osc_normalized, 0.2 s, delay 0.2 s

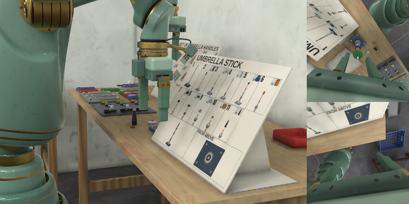R 291 -407 161, 0 0 -100, 0 -100 0, 110. L 472 -56 253, 0 0 -100, -57 82 0, 49. Base. Camera -26 -1220 353, 36 91 -19, 93 -36 1

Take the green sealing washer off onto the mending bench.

[0.000, 0.000, 0.000, 0.000, 0.000, 0.000, -1.00, 0.000, -0.003, -0.017, 0.000, 0.000, 0.000, 0.11, 0.000, 0.000, 0.000]
